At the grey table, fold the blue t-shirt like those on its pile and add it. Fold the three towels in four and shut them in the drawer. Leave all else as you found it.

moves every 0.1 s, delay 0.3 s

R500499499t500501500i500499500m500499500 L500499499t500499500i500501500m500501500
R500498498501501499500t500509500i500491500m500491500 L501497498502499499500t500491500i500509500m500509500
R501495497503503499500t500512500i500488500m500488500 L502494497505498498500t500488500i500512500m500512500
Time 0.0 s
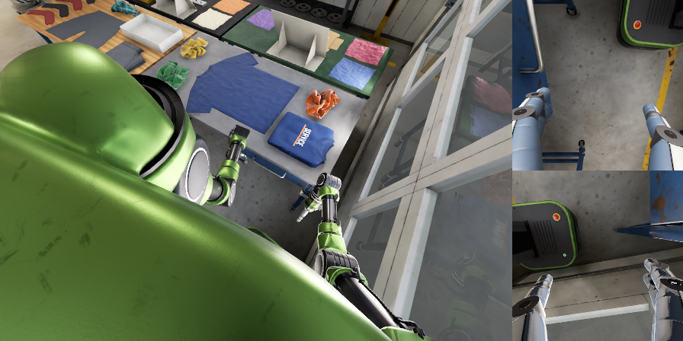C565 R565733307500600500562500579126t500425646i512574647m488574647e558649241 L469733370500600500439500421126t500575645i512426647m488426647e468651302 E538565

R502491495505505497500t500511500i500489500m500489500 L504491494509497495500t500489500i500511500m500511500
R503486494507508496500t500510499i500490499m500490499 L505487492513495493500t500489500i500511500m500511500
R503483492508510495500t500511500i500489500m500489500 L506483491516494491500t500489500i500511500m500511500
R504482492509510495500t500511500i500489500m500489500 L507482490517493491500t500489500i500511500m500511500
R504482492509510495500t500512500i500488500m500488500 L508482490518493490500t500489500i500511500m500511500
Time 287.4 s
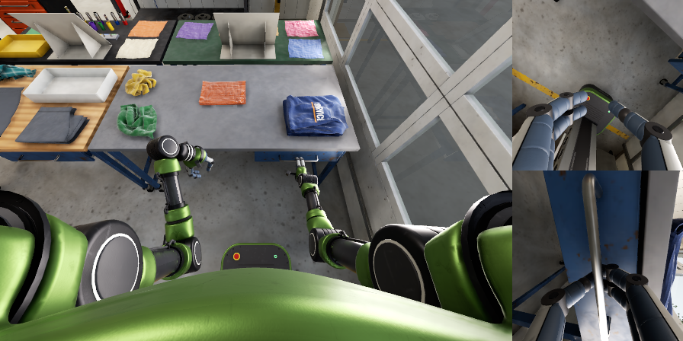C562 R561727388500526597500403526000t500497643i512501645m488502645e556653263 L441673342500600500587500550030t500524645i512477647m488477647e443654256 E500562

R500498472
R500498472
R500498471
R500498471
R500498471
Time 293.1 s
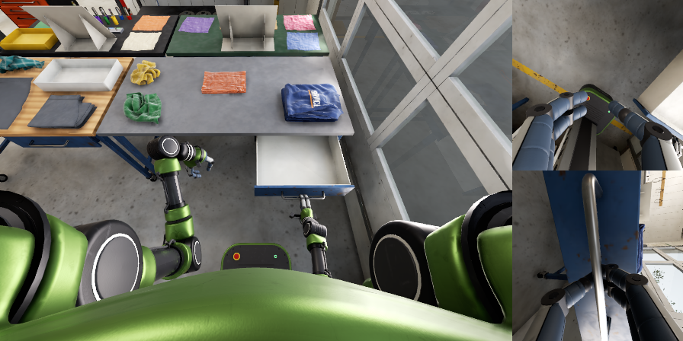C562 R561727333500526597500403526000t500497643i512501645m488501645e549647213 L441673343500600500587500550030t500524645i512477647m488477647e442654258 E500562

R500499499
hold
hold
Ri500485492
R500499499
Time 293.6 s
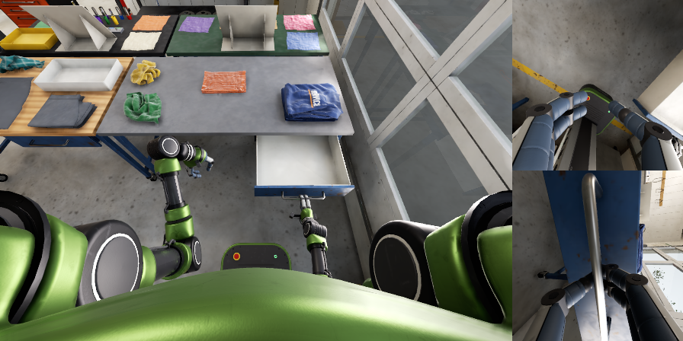C562 R561727333500526597500403526000t500497643i512501645m488501645e549647214 L441673343500600500587500550030t500524645i512477647m488477647e443654258 E500562

hold
R500499499
Rt500518488i500486492
Rt500515491i500490494m500490494
Rt500503498i500499499m500499499
Rt500492502i500508502m500508502
Rt500483502i500517502m500516502
Rt500479502i500520502m500517502
Ri500517501m500517501
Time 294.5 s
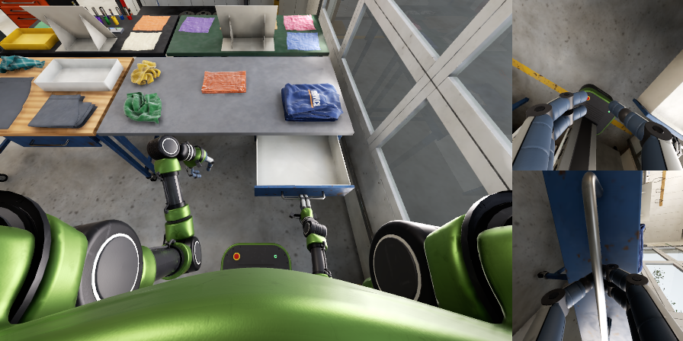C562 R561727334500526597500403526000t500496643i512502645m488502645e549647214 L441673343500600500587500550030t500524645i512477647m488477647e443654258 E500562

hold
Rt500497500
Rm500502500
hold
hold
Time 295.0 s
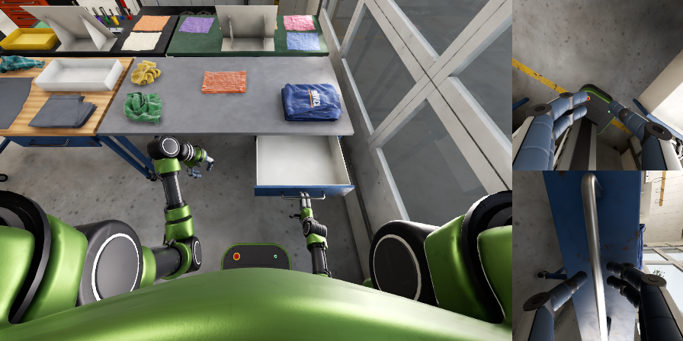C562 R562727334500526597500403526030t500475645i512523647m488523647e549647214 L441673343500600500587500550030t500524645i512477647m488477647e443654258 E500562

Rt500501500i500499499
hold
R500499496m500499500
R500497492
R500496488
R500496488
R500497487
R500497488
R500497490
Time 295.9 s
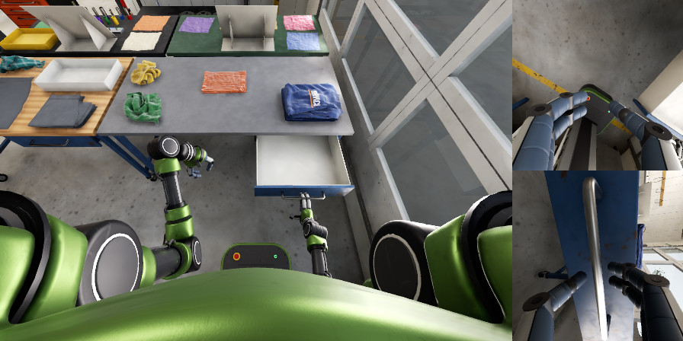C562 R562726331500526597500403526030t500476645i512523646m488523647e548646212 L441673343500600500587500550030t500524645i512477647m488477647e443654258 E500562

R500498493
hold
R500499498
hold
hold
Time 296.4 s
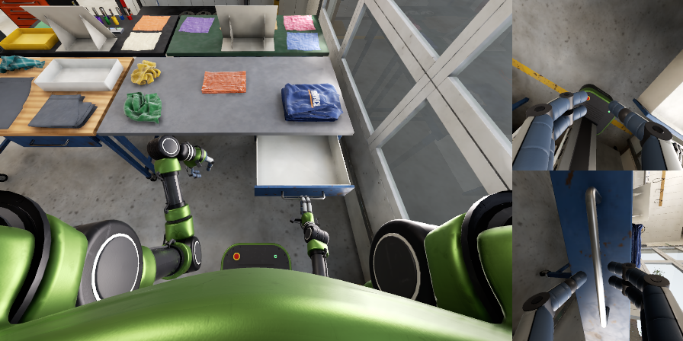C562 R561726327500526597500403526030t500476645i512523646m488523647e547645209 L441673344500600500587500550030t500524645i512477647m488477647e443654258 E500562

R499492499498501502500 L505500506500502500500
R498483498495502504500 L512501515500504500500
R496471497490503507500 L520502528500507500500
R495462496487504509500 L527502537500510500500
R494456496485505510500 L530502543501512500500
R493454495484505511500 L532503544501512500500
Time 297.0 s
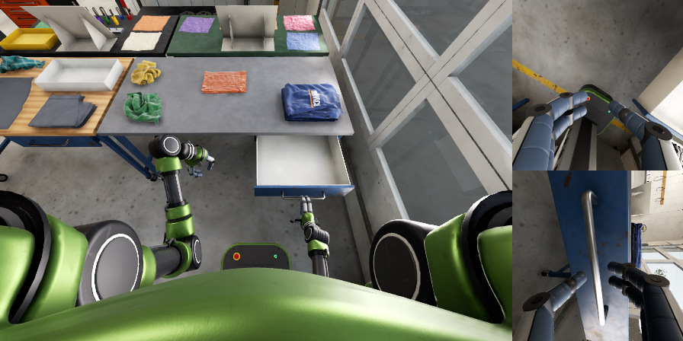C562 R561722327500529596503404529030t500476645i512523646m488523647e547644206 L444673347500600500588500548030t500524645i512477647m488477647e442653263 E500562

R491455496484506511500 L532503543501512500500
R488458498485508512500 L532503540500511500500
R483466501485510512500 L530502533501509500500
R478473504486513511500 L527502525501507500500
R474480507487515511500 L524502518501506500500
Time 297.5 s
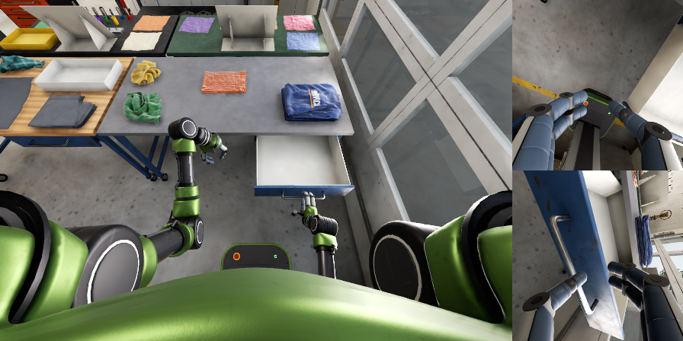C562 R558705325501550587520415549030t500476645i512523646m488523647e549642202 L456675364500600500595500532030t500524645i512477647m488477647e444649280 E500562

R471484508488517510500 L521502514
R470488509488517510500 L520501511500504499500
R470489509488518510500 L519501510500503499500
R470489510488518510500 L520501509500504499500
R470489510488518510500 L520502509501504500500
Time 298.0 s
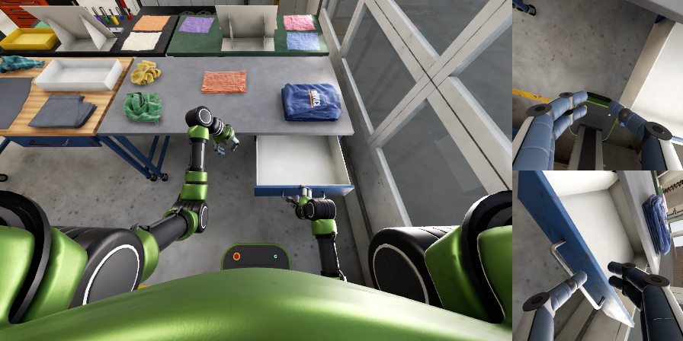C562 R548695327509567574544431557030t500476645i512523646m488523647e559646211 L467676375499600500597501523030t500524645i512477647m488477647e447645288 E500562

R470490510488518510500 L519502509501503500500
R470490510488518510500 L519502509501503500500
R470490510488518510500 L519502508500503500500
R470489510488518510500 L520501509500504500500
R470489511488518510500 L520501508
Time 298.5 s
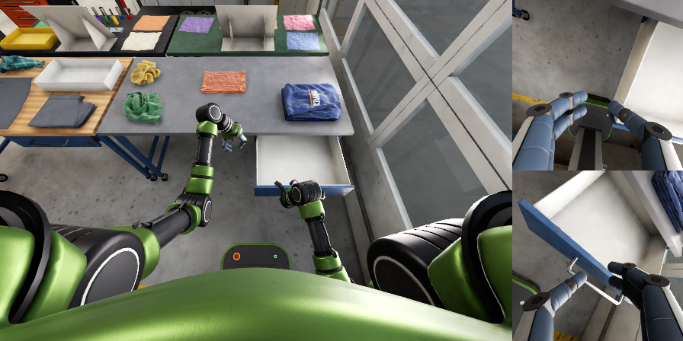C562 R536691331516580557567449553030t500476645i512523646m488523647e561652228 L475677379500600500598500518030t500524645i512477647m488477647e450643293 E500562

R470489511488518510500 L519501509500503500500
R470490510488517510500 L519502509500503500500
R470490510488517510500 L519502509500504500500
R471490510488518509500 L519501509501504499500
R471490510488518509500 L519501508
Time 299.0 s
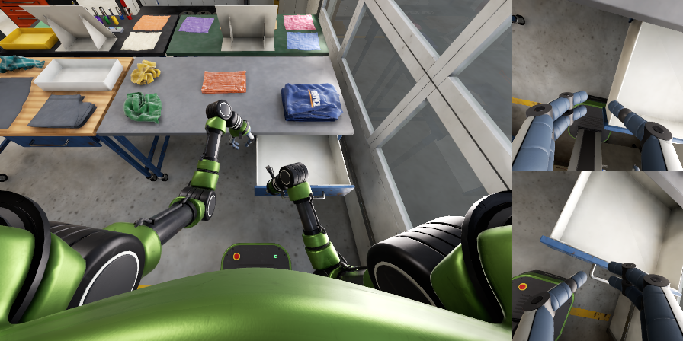C562 R523687335517591538586468540030t500476645i512523646m488523647e557654244 L483678383500600500599500513030t500524645i512477647m488477647e453639297 E500562

R471490510488518510500 L519501508500503500500
R471490510489518510500 L519502509500503500500
R471490511489518510500 L520502509500504500500
R472490510489517510500 L519502508
R476491509490515508500 L516501507501503500500
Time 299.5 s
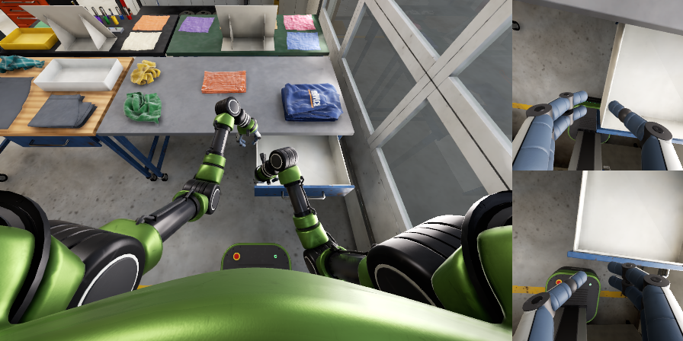C562 R510684339511598517597486520030t500476645i512523646m488523647e551654258 L491679387500600500600500509030t500524645i512477647m488477647e457636302 E500562

R481493506492512506500 L513500505
R488496503496507504500
L504499501
R499499500500501501500
R500499499
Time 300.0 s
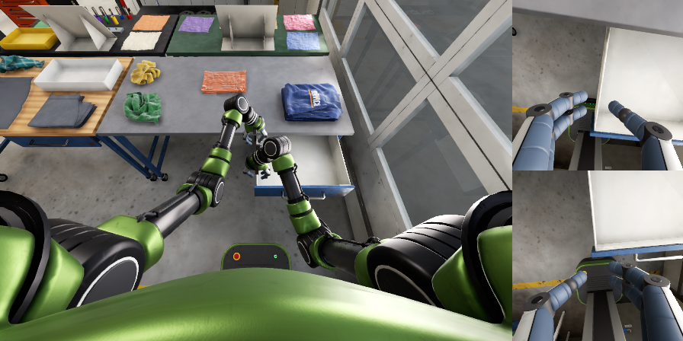C562 R500680343501600501600499498030t500476645i512523646m488523647e548652266 L498680390500600500600500504030t500524645i512477647m488477647e460632306 E500562

hold
hold
B502502500
B507508500
B516516500
B524525500
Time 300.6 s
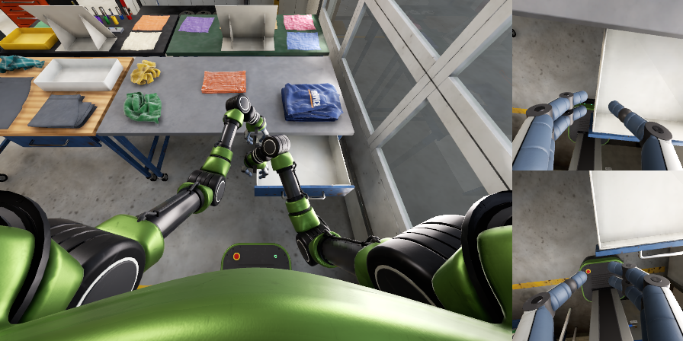C562 R499680343500600500600500497030t500476645i512523646m488523647e547652267 L499680391500600500600500504030t500524645i512477647m488477647e460632306 E500562

B532533500
B537540500
B542544500
B544546500
B545547500
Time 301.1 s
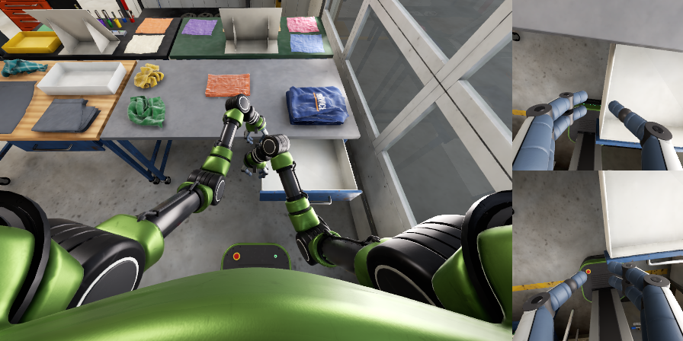C562 R498680344500600500600500497030t500476645i512523646m488523647e544652270 L498680392500600501600500504030t500524645i512477647m488477647e457632309 E500562

B545547500
B543545500
B539541500
L500499498 B534535500
B528528500
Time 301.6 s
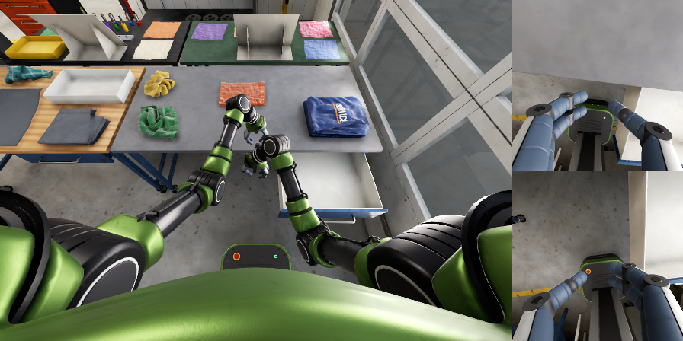C562 R499680343500600500600500497030t500476645i512523646m488523647e545652269 L499680391500600501600500504030t500524645i512477647m488477647e458632308 E500562

B520521500
B512513500
hold
B504500500
B508499500
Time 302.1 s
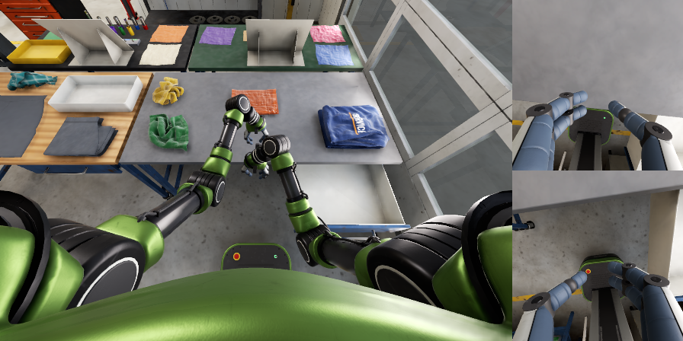C562 R500680342500600500600500497030t500476645i512523646m488523647e548652265 L500680390500600500600500504030t500524645i512477647m488477647e461632305 E500562

B516500500
B522500500
B528500500
B533500500
B538500500
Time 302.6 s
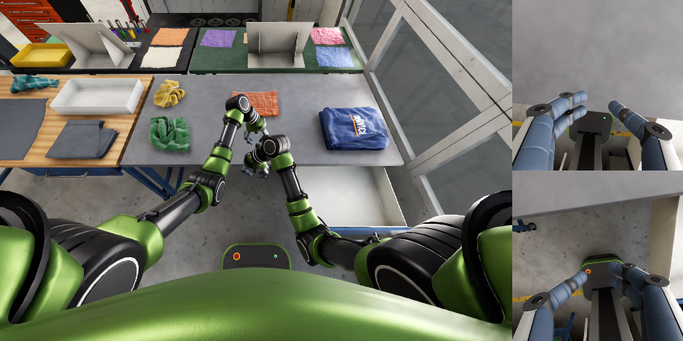C562 R499680344500600501600500497030t500476645i512523646m488523647e547652270 L499680392500600501600500504030t500524645i512477647m488477647e459632310 E500562

B542500500
B545500500
B549500500
B552500500
B555500500
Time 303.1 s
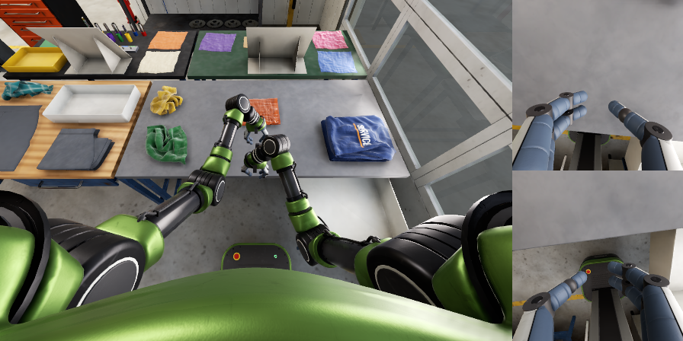C562 R499680343500600500600500497030t500476645i512523646m488523647e547652270 L499680391500600501600500504030t500524645i512477647m488477647e460632309 E500562

B556500500
B558499500
B558499500
B558500500
B558500499
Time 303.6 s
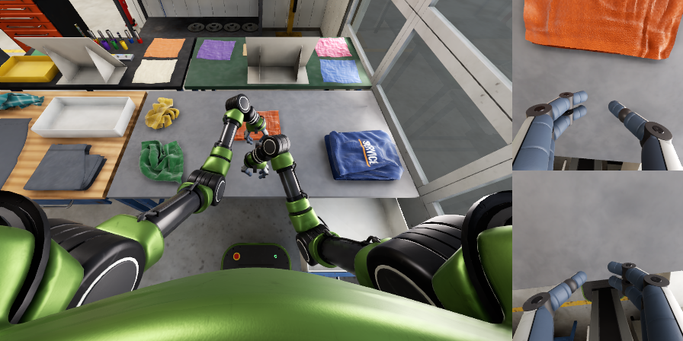C562 R499680343500600500600500497030t500476645i512523646m488523647e548652270 L499680391500600500600500504030t500524645i512477647m488477647e460632309 E500562

B557500500
B554500500
B552500500
B549500500
B545500500
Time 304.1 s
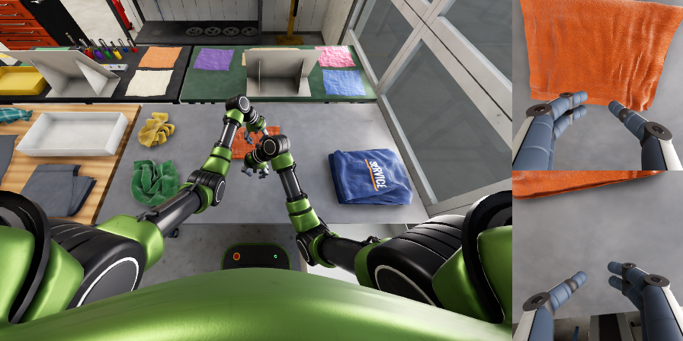C562 R499680343500600500600500497030t500476645i512523646m488523647e548652269 L499680391500600500600500504030t500524645i512477647m488477647e460632308 E500562

B541499500
B537499500
B532500500
B526500500
B521500500
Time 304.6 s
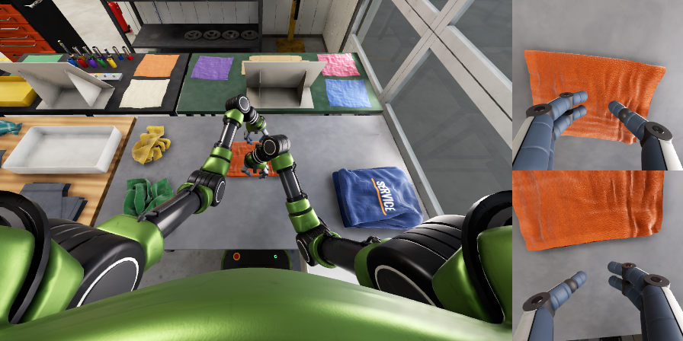C562 R499680343500600500600500497030t500476645i512523646m488523647e548652268 L499680390500600500600500504030t500524645i512477647m488477647e460632307 E500562

B515500500
B509500500
hold
hold
R500500498 L500499498
